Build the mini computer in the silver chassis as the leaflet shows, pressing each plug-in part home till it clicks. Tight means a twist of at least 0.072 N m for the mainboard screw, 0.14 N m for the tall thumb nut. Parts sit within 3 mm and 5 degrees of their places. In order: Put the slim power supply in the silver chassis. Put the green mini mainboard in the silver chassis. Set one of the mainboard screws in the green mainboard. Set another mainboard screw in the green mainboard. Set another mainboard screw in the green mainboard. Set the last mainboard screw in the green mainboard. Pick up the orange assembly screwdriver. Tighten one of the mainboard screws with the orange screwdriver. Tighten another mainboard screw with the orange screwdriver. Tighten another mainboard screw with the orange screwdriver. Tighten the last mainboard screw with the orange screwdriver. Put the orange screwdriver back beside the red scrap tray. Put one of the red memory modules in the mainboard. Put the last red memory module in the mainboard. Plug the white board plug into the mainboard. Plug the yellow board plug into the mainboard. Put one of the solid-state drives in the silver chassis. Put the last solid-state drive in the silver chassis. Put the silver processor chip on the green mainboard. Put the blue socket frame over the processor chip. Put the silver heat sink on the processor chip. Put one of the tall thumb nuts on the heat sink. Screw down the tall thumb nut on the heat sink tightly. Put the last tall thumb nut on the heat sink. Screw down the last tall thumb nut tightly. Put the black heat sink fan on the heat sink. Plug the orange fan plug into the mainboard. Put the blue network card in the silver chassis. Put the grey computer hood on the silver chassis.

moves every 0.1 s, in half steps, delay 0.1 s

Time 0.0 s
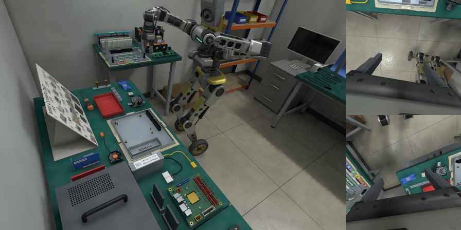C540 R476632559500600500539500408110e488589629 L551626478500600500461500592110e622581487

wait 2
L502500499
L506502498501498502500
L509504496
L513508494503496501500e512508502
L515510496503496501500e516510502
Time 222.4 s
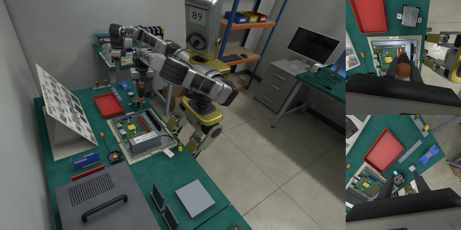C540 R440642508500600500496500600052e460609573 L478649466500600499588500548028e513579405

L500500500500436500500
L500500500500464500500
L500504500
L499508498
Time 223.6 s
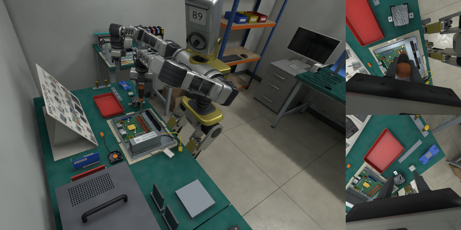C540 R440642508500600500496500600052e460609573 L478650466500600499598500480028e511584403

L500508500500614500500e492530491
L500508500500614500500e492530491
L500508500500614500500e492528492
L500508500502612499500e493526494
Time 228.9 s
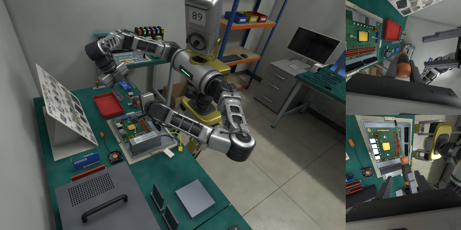C540 R469625427549586510564456563058e452592491 L477635428446534577468407519028e573615355

L499496483535480474500e524524500
R501502502 L500496489525486483500e516522502
R505514502 L499500494513494490500e509514501
R512526503
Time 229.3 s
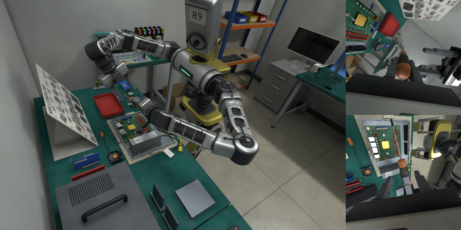C540 R469625427549586509564456563058e452592492 L477635424441525577451413492028e577619355

R517532504 L500500500
R519534505
R521534504
R519532503
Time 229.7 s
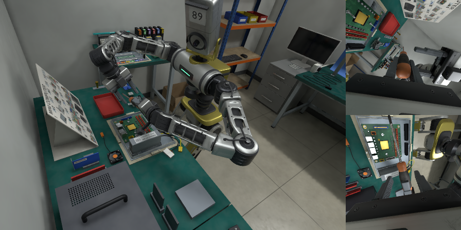C540 R473632428549586510564456563058e450595494 L477635424442526577451413492028e576620355

R514528503
R512522502
R507512501
R503504501500502500460
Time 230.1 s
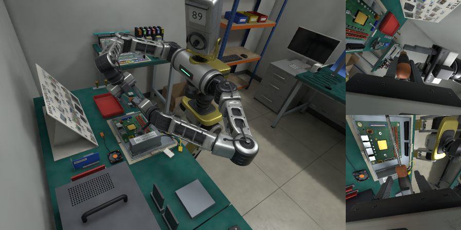C540 R476638428549586510564456563058e449597495 L477635424442526577451413492028e576620355

R501500502500500500460
R500498500500500500460
R500498500500500500490
R500500500500500500490
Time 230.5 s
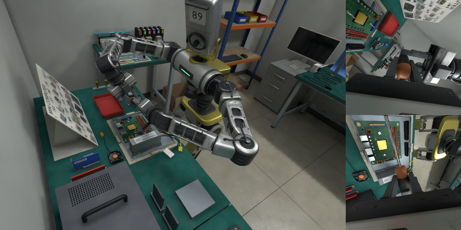C540 R476638428549586509564456563030e449597495 L477635424442526577451413492028e577620355

R500500500500500500490
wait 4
L501500502502500499522
hold
L500500500500500500500
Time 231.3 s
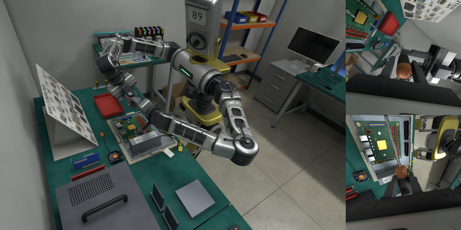C540 R476638428549586509565456563030e449597495 L477635424442525577451414491050e577620355

hold
R490504507 L505498491
R473514518500500504500 L517492478
R455528532498502510500 L525488467
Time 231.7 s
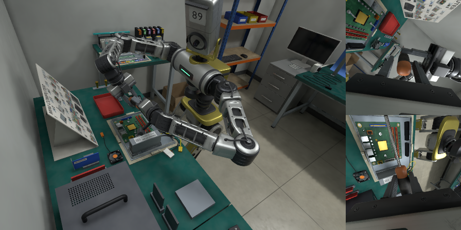C540 R473640430548587509565457563030e448597497 L479634422442525577451413491050e579620355

R438538544497504512500 L530486463
R426542551497504512500 L525480467
R422544556497504512500 L518466475
R422544556497502514500 L517466479493502499500
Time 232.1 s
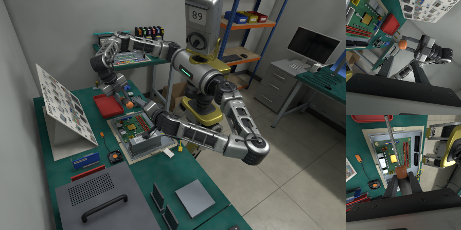C540 R458649440540591505570465562030e444600509 L484629415442525577451413491050e587618356

R422546556497502514500 L526482474482508493500
R421546554497504514500 L535500465471512488500
R421544554497504514500 L539514459466512486500
R423544553497504514500 L543520458466512486500
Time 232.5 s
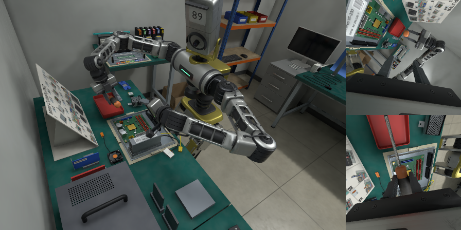C540 R441659452531595502575474561030e442604521 L491628408450544574445417511050e590614356

R423544555497504514500 L544520455465514485500
R422544556497504514500 L544520455463514485500
R422544556497504514500 L541520454463514485500e503480503
R421546554497504514500 L543520453463514485500
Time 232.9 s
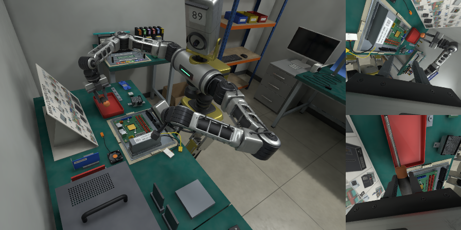C540 R424668464521598499579484559030e442607530 L501632398463567564439430538050e592611357

R421544554497504514500 L543518453463514485500
R422544556497504514500 L543518453463514485500
R422544556496504515500 L543518453464514487500
R426546551497504514500 L545516452464514487500
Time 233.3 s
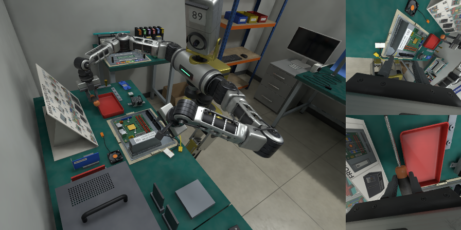C540 R406678476511599496582493557030e442612536 L510636388476586546438451561050e593609357

R435546546497502514500e499514507 L545516452463514485500
R453542533498502510500 L544516451463514485500
R477536517 L544516451465514485500
R493530503 L542514451465512485500
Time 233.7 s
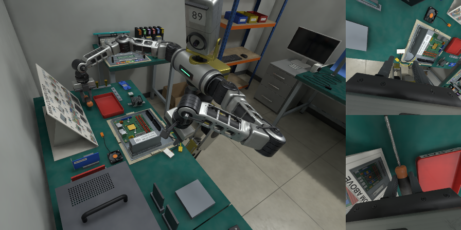C540 R396688483504600494583499556030e442615537 L520640377490597522441476577050e594608358

R499524498501500502500 L539512453466512486500
R500520500 L532508462474510490500
R500516500 L524506474482508493500
R499510498 L513504486489504494500
